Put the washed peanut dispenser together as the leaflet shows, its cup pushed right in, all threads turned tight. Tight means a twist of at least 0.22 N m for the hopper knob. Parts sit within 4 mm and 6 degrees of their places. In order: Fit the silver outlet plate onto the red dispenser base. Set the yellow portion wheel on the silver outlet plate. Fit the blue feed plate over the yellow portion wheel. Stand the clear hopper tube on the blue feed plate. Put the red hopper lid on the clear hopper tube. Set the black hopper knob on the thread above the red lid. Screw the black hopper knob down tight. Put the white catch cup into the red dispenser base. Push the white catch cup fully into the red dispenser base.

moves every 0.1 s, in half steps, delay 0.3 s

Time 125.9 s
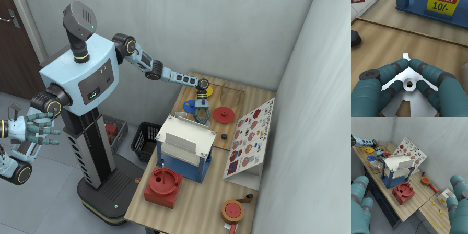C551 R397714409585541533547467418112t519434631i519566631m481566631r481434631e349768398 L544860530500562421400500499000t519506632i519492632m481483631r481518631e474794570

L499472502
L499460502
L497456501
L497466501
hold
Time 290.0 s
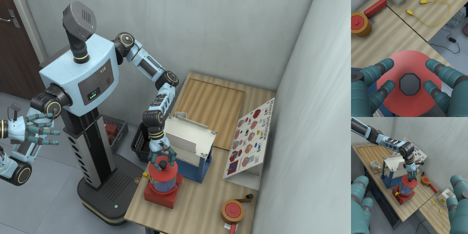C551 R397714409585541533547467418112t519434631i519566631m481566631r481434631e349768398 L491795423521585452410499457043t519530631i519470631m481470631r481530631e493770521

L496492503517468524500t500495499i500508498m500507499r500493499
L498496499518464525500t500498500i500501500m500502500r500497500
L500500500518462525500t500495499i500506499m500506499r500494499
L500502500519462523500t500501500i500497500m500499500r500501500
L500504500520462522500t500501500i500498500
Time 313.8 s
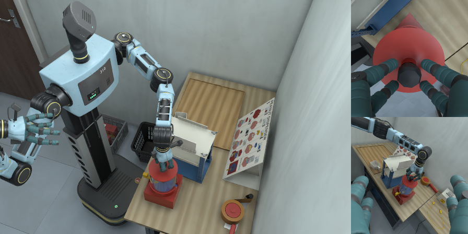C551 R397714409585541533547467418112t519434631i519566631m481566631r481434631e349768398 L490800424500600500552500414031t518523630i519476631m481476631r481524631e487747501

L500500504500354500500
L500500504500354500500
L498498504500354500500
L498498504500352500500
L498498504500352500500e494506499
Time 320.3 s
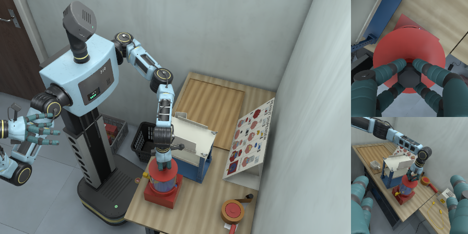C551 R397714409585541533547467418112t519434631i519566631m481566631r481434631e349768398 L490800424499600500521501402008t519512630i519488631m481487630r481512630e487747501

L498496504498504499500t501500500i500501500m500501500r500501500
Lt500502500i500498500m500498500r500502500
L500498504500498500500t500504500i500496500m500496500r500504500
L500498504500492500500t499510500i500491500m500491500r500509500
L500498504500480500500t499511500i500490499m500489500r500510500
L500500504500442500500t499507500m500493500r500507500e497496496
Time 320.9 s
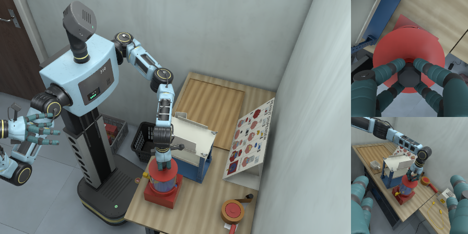C551 R397714409585541533547467418112t519434631i519566631m481566631r481434631e349768398 L490800424500600500519500402011t519513631i519486632m481486631r481515631e487747502

L500500504500402500500i500497500m500497500r500503500
L500500504500372500500
L498498504500360500500
L498498504500356500500
L498498504500354500500
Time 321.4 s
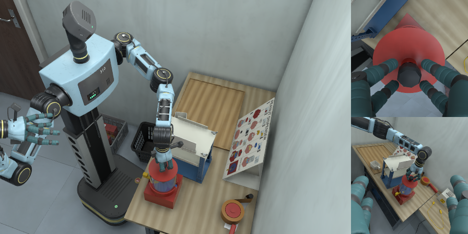C551 R397714409585541533547467418112t519434631i519566631m481566631r481434631e349768398 L490800424500600500545500411032t518524631i519476631m481476631r481524631e487747501

L498500504500352500500e495504497
L498498504500352500500
L500498504500352500500
L500498504500354500500
L500500504500354500500
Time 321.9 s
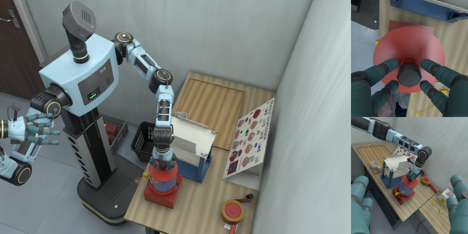C551 R397714409585541533547467418112t519434631i519566631m481566631r481434631e349768398 L490800424500600500600500492031t518524631i519476631m481476631r481524631e487749501

L498500504498354499500
L498498504498354499500e496506498
L498498504498352499500
L500498504500352500500
L500500504499352502500
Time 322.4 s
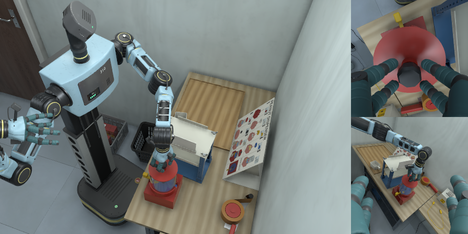C551 R397714409585541533547467418112t519434631i519566631m481566631r481434631e349768398 L490800424500600500557500582031t518524631i519476631m481476631r481524631e486751501

L500500504500354500500
L498498504500354500500e492508498
L497498505500354500500
L498498504498354499500
L500498504498352499500
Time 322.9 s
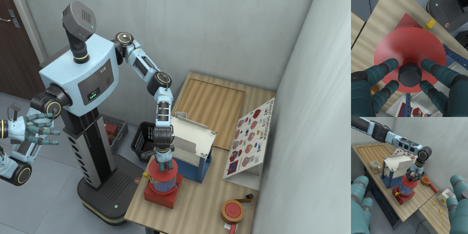C551 R397714409585541533547467418112t519434631i519566631m481566631r481434631e349768398 L490800424500600500457500590031t518524631i519476631m481476631r481524631e485753501

L500498504498352499500e495508497
L500500504500352500500
L498500504500354500500i500501500
L498500504500354500500t500496499i500507498m500507498r500493498
L498498504500360500500t500496500i500505500m500505500r500495500
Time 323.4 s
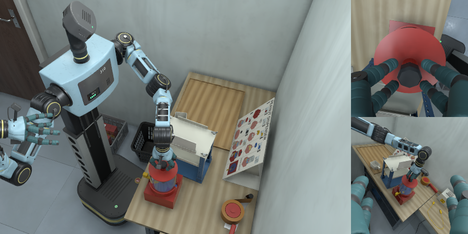C551 R397714409585541533547467418112t519434631i519566631m481566631r481434631e349768398 L490800424500600500400500508031t518524631i519476631m481476631r481524631e484755501

L498498504500394500500i500505500
L498498504500434500500t500497501i500504501m500503501r500497501
L500500504501466498500t500496500i500504500m500504500r500496500
L500498504501484498500t500496500i500505500m500505500r500495500
Lt500495500i500505500m500505500r500495500
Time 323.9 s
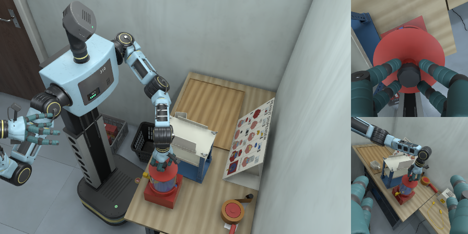C551 R397714409585541533547467418112t519434631i519566631m481566631r481434631e349768398 L490800424500600500438500422023t518520631i519481631m481480631r481519631e482757500

L498498504500500500500t500496500i500505500m500504500r500495500
Lt500496500i500500499m500499500r500501500
L498500504500500500500t500496498i500508496m500508497r500492497
Lt500491496i500517492m500517493r500484493
L500498504498508499500m500518493r500483493
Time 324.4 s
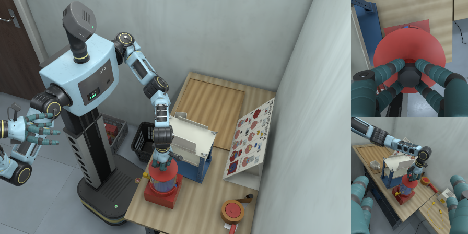C551 R397714409585541533547467418112t519434631i519566631m481566631r481434631e349768398 L490800424500600500450500413013t518515631i519486632m481485631r481515631e481758499

L500498504498548499500r500486494
L498498504500590500500r500485494e509484505
L498498504500620500500t500492496i500516493r500485493
L498498504500634500500t500491496i500517493m500516493r500483493
L498496504499638502500t500489495i500519491m500518491r500481491
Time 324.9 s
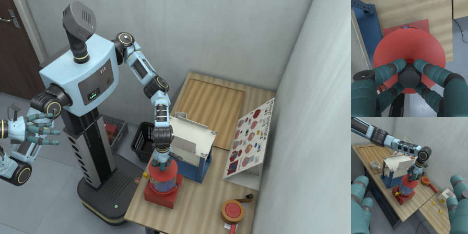C551 R397714409585541533547467418112t519434631i519566631m481566631r481434631e349768398 L490800424500600500444500417009t518513630i519488630m481487631r481513631e481758500

L498496504499640502500t500488495i500521490m500520490r500479490
L500496504500640500500
L498496504500640500500
L498496504500640500500
L498496504500642500500
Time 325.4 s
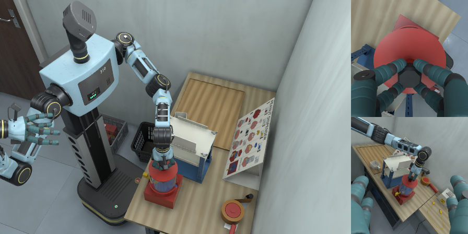C551 R397714409585541533547467418112t519434631i519566631m481566631r481434631e349768398 L490800424500600500400500493008t519513630i519488630m481487630r481513630e483755500

L498496504500642500500e505482498
L500496504500642500500
L500496504500640500500
L500496504500640500500
L500496504500640500500
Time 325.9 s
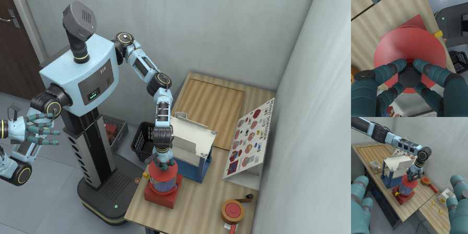C551 R397714409585541533547467418112t519434631i519566631m481566631r481434631e349768398 L490800424500600500441500581008t519513630i519488630m481488630r481513630e485753501

L500496504500640500500
L500496504500640500500
L500496504500640500500e502484496
L500496504500642500500
L500496504500642500500
